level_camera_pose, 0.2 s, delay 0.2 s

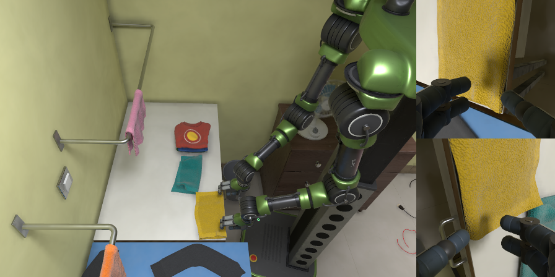R 141 1238 781, -55 83 13, -83 -55 -2, 31, tips 0 -25 145, 12 23 147, -12 23 146. L 145 1238 601, -55 83 13, 84 55 2, 31, tips 0 25 146, 12 -23 147, -12 -23 147. Base. Camera 2075, 3 73 68, 100 -5 0
R535810445445583513417445498031t500500500i500500500m500500500 L536809400445583513584555502031t500500500i500500500m500500500 B500500500

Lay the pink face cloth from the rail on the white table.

R536800446441580513419441498031m500501500 L537800401441580512580560501031i500499500
